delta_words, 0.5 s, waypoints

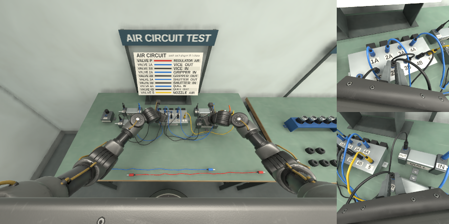R 223 694 493, -34 76 55, 84 -1 54, 12. L -32 694 519, 32 76 57, 87 1 -50, 12. Base. Head 0 52. Camera 775, 0 78 62, 100 0 0

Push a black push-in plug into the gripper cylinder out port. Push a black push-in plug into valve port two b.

R down 3 away 1 tipaway 0 close 12 L right 1 down 5 tipnear 1 close 11
